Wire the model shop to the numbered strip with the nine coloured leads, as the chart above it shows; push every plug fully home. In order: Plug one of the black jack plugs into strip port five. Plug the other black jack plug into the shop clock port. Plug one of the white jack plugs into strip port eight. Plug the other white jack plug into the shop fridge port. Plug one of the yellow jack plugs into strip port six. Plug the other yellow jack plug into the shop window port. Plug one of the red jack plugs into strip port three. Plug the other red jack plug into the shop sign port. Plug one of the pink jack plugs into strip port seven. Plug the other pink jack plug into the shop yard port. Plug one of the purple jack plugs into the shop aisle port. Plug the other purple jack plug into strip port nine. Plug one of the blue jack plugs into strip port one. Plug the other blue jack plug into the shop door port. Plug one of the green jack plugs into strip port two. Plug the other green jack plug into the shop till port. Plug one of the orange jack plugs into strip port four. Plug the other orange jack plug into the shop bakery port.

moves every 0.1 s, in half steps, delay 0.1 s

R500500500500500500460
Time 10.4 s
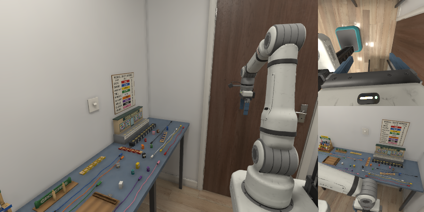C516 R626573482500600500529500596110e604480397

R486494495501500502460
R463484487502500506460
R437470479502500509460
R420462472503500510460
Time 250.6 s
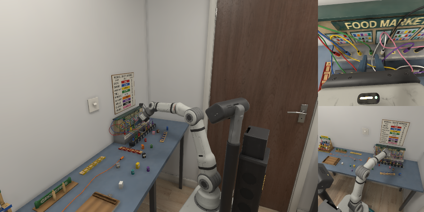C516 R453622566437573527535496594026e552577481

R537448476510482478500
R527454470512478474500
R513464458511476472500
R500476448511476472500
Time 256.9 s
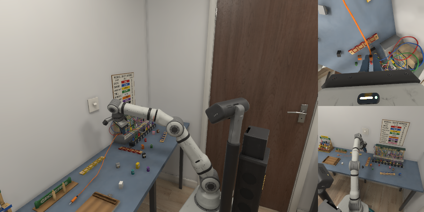C516 R437610506503593536436474572011e521587467

R518424554489522528500
R528434556491522530500
R541446558491522530500
R554458561488522530500
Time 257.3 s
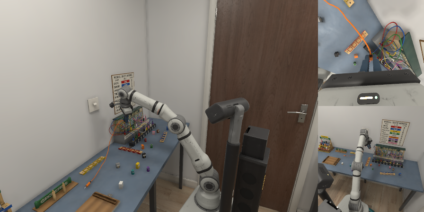C516 R443596518488595530455468583011e527585473

R556468569488520530500
R557472574491522530500
R549476579491522530500
R544476583489522528500
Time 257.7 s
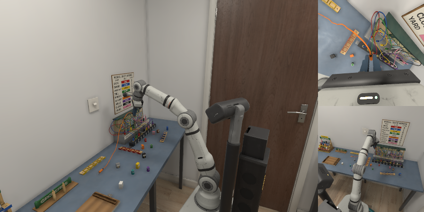C516 R455590533471592525477468592011e542579476

R540482585488522530500
R536492580489522531500
R531512570491522530500
R522532559489522528500
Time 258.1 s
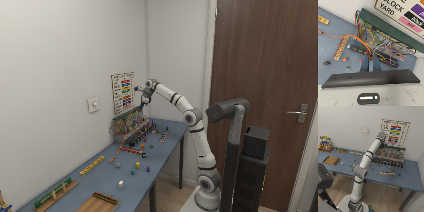C516 R463589551455586523499474596011e551577479

R511558545489522528500
R504578534491522530500
R500588526491522530500
R498590522489520528500
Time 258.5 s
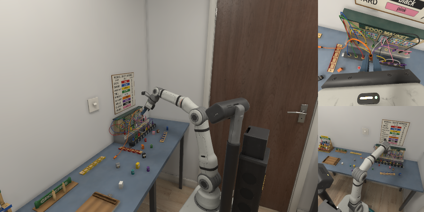C516 R464602558442578525517482597011e557575475

R495586516488518526500
R492580512490518522500
R492574509493516519500
R491568506494512517500
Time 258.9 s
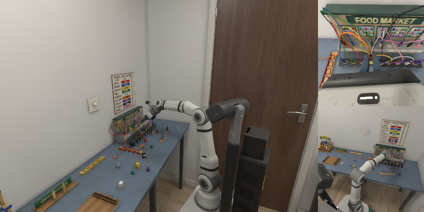C516 R463622562432567529534495594011e561574473

R492560502497508512500
R493552503497506508500
R494540501
R499528502
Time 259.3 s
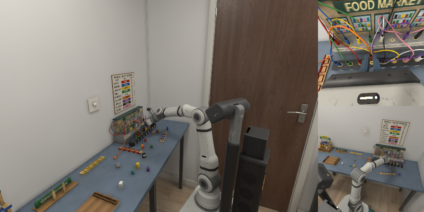C516 R461633563429563530539500592011e560574474

R501514498
hold
hold
hold
hold
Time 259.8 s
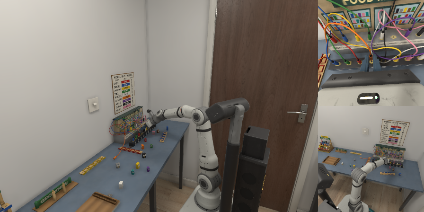C516 R462635562429563530539500592011e560574474

R500506500
R500514500
R500520500
R501520498
R500522500
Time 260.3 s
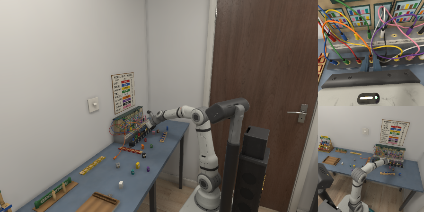C516 R462638562429563530539500592011e560574475

R499524502498500499500
R497530501498500496500
R497530501497500493500
hold
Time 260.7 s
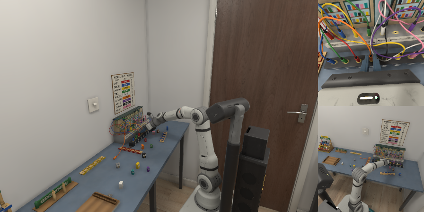C516 R462641562429563531539500592011e559575476

R499518502498500496500
R500508500498500499500
R500500500499500502500
R500498500
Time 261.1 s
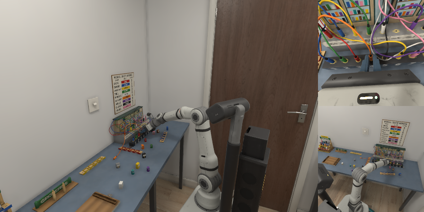C516 R462642562429563530539500592011e559575475

hold
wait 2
R500498500500500500512
hold
hold
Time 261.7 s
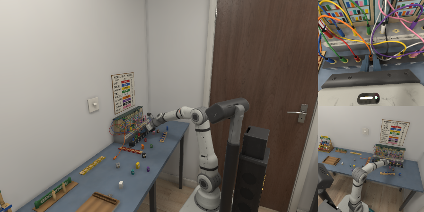C516 R462642562429563530539500592011e559575475

hold
hold
hold
R510490495
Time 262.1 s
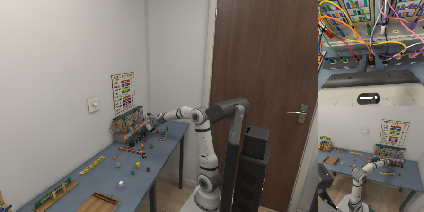C516 R462641562429563530539500592023e559575475

R524480489
R536468485498502499500
R541460484495504497504
R548452481487508494500
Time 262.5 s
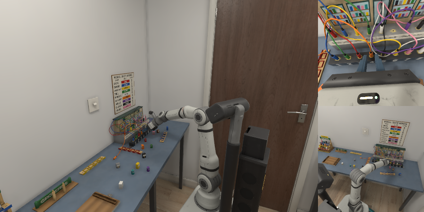C516 R468635560430564530540501592023e564573470

R547444478481512493500
R539438473478516490500
R528434471474518488500
R514432464471520486500
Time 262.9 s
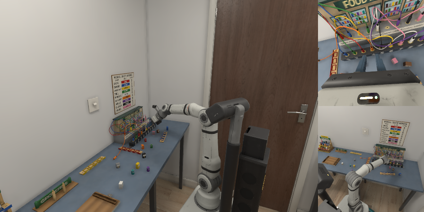C516 R476624555436572527549511587027e569572464

R502432461470520488500
R490430456470520488500
R485430453470520488500
R481430452471520486500
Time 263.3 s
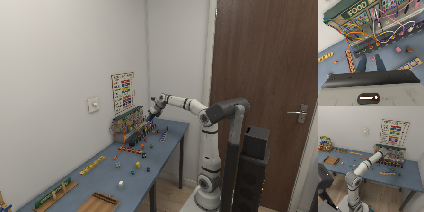C516 R475607545448583518565525572027e567572465

R482430450470520488500
R478438450470520488500
R474446448470520488500
R467460443470520488500
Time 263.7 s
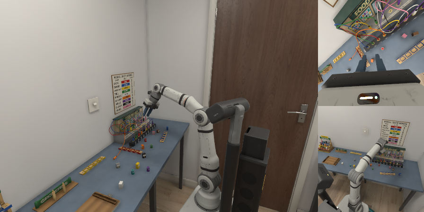C516 R471593534458590507577532555027e559574471

R461474439472518489500
R451488435472518489500
R448500433469520489500
R446506432469520489500
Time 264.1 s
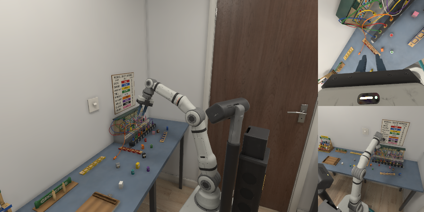C516 R461590520466594492587535535027e549577475

R447510435470520488500
R448522440470520488500
R453534448470518488500
R459546457472518489500
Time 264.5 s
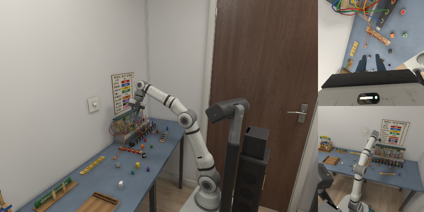C516 R450595507472593476594532514027e538581478

R459560464472520489500
R463568469469520489500
R463572472469520489500
R464574475472520489500
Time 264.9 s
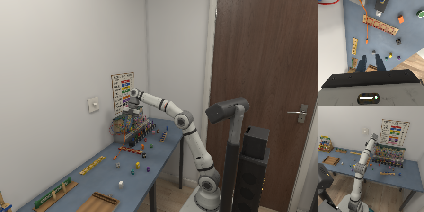C516 R442609500475588460597524493027e534583479

R462572473472520489500
R464572475472520489500
R464574475472520489500
R467568474472520489500
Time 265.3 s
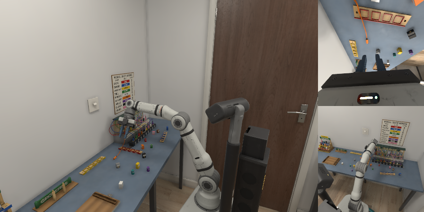C516 R434625495476580446596512475027e530585481

R467562477473518490500
R473552483479514491500
R481540485485510493500
R491520492492506497500
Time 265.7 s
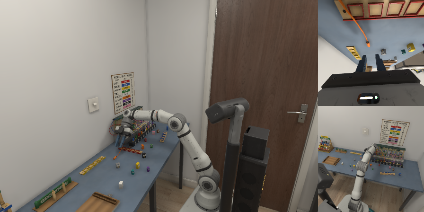C516 R428636490474573436593501463027e525588483

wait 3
R500500500
hold
hold
R495514492500496500500
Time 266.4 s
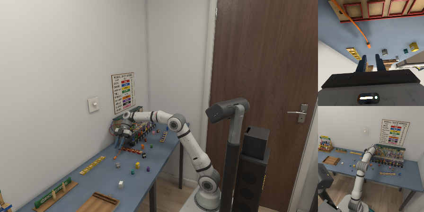C516 R428637490474572436593500462027e525588483

R490528486500492500500
R486542481500490500500
R486544481500490500500
R490544486500492500500
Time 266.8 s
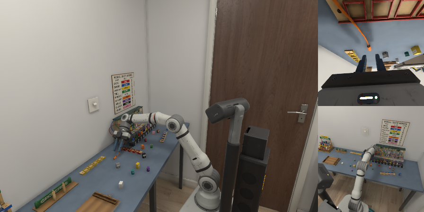C516 R426644487478572434595500468027e521591483

R494538494
R498526496500498500500
R499518497
R500508500
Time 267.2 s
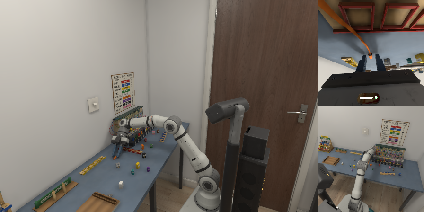C516 R424651485480572434596500471027e519593484

hold
R500504500500500500474
hold
hold
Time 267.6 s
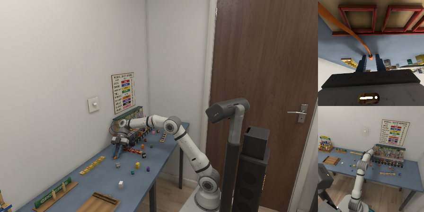C516 R425651485480572433596500471018e519593484

hold
hold
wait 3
R500488500502500501500
R501472503505498503500
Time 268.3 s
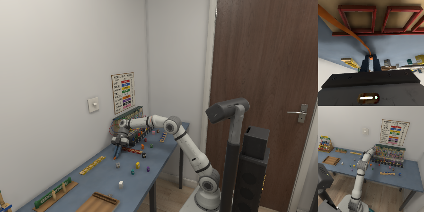C516 R424651486480572433596500471011e519593484

R506446506511494509500
R507432512516490512500
R509420515520486517500
R510414518523484520500
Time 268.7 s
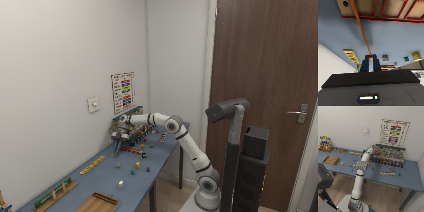C516 R425639487478576439597510477011e523589482

R513410520525482521500
R512410522526482522500
R510412521526482522500
R512410522528482520500
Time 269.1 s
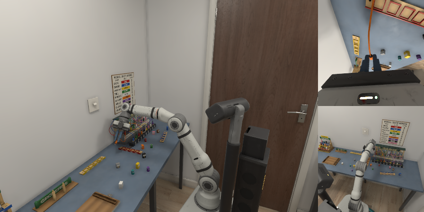C516 R428620492472582451596528493011e527587480

R514416526528484520500
R518424531528484520500
R528434544529484518500
R538450560530484517500
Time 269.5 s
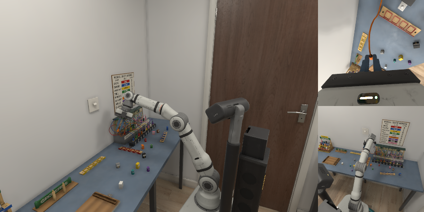C516 R431603498465587464590541513011e530585480

R547466575532484516500
R553476584534486514500
R556480591534486514500
R557482593532486513500
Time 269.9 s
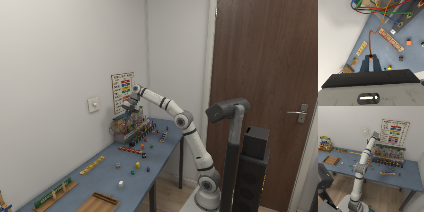C516 R442596515458589481582546533011e539581480

R557484593533486512500
R553488596536486511500
R544492597536486511500
R534498603534486510500
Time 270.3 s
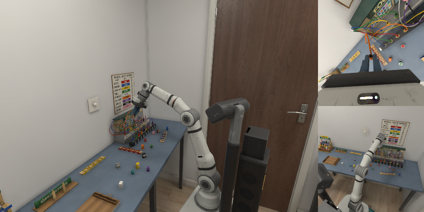C516 R453592535451587498573542553011e547578481

R522506607534484510500
R512510610535484508500
R507514611533484507500
R504518609533484507500
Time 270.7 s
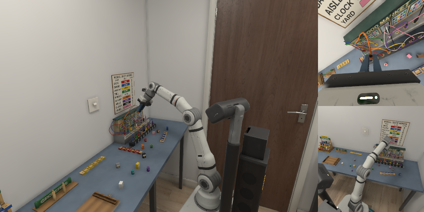C516 R458594558445582513563531571011e548580487

R501530603533482507500
R497542590532482506500
R491558577530482505500
R485570564528482504500
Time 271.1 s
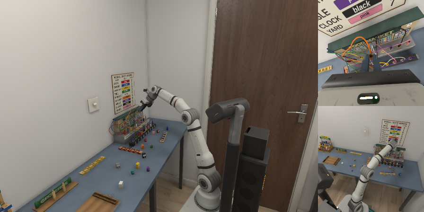C516 R458601579439576523551516584011e547583494

R481574547524484503500
R481574533519486503500
R483566520513490501500
R488554511507494500500
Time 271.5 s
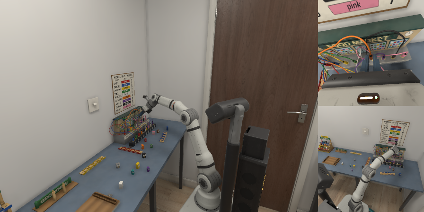C516 R455615588435571528542503591011e546584496

R492540502
R497526501
R498512499
hold
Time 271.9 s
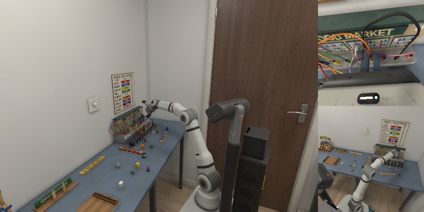C516 R453625590434570528539500592011e546585497

hold
hold
R500500500
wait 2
R506492494
R513488487
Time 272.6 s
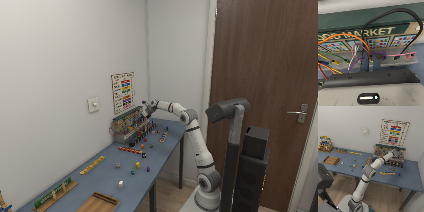C516 R453625589434570528539500592011e546584496

R515494484
R514508485
R507516493
R500518500
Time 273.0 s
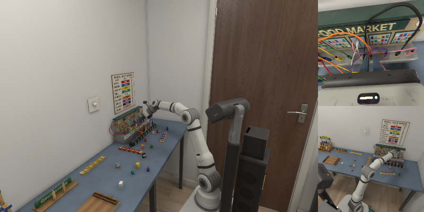C516 R456625587434570528539500592011e548582493

R491514511500500500500
R488506516
R489498514
R490498512
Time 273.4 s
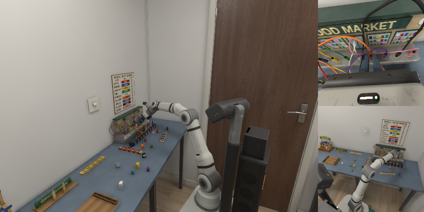C516 R454627589434570528539500592011e546584496

hold
hold
hold
hold
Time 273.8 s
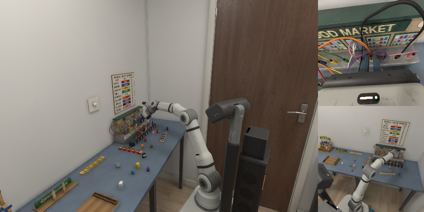C516 R453627590434570528539500592011e546585497

hold
R500502500
R500506500
R501512498
R501518498
R498520499
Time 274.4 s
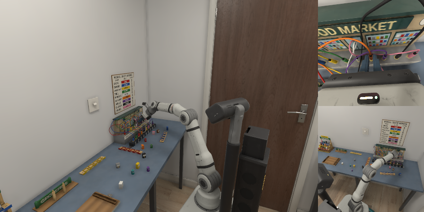C516 R453629590434569529539500592011e546584497

R497526501498500496500
R497528501
R497530501496500495500
hold
